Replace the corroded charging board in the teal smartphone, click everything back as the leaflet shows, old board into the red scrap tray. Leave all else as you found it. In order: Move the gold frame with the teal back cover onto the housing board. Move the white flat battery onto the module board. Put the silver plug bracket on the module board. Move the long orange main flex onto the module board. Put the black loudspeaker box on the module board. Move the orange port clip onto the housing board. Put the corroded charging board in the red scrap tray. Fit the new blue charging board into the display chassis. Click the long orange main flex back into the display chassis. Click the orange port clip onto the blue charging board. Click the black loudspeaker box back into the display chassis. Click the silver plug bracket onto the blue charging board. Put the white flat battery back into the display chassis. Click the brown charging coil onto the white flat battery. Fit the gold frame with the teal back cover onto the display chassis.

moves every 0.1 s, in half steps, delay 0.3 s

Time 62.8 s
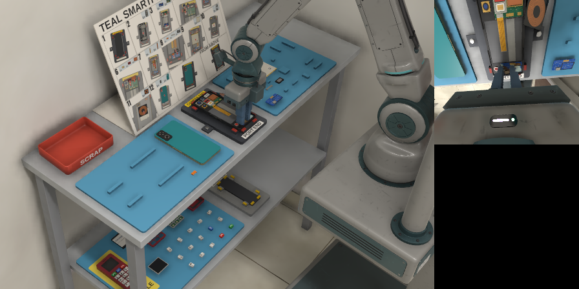C543 R527776564501600500562500578013e577647548

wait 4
R500498500
R500492500
R500486500
R500482500
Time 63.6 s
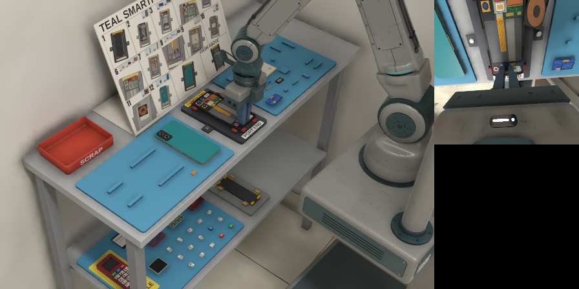C543 R527776564501600500562500579007e577647549

hold
R500496500
hold
hold
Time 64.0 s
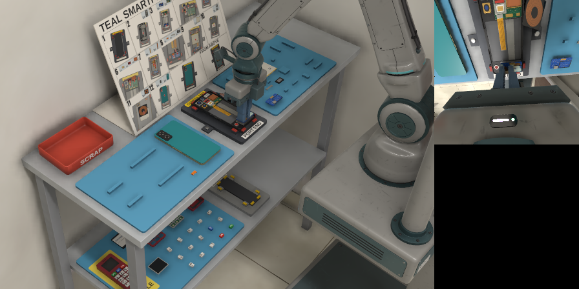C543 R527774564501600500562500578007e579646548

R493494495500498502500
R484490486500496502500
R467486468500492502500
R451486455500490500500
R433484439500486502500
R419484431500484502500
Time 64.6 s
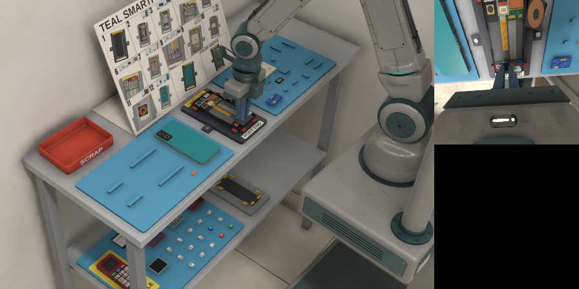C543 R525772562500600500561500580007e578646546

R413486428501482504500
R409488430501482504500
R406490435501482504500
R402492439500484502500
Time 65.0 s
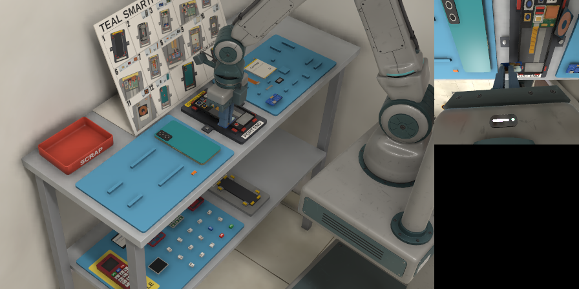C543 R511769550499600500552500585007e572648542

R399496444501484504500
R396498450501482504500
R393498461501482504500
R390500469501482504500
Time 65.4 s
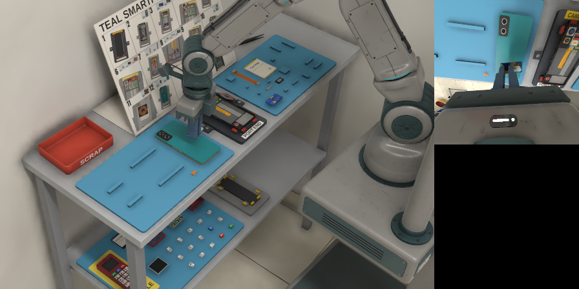C543 R492767537497600500542501591007e560655539

R388502482501484504500
R388504492501482504500
R386506508501482504500
R388508520501482504500
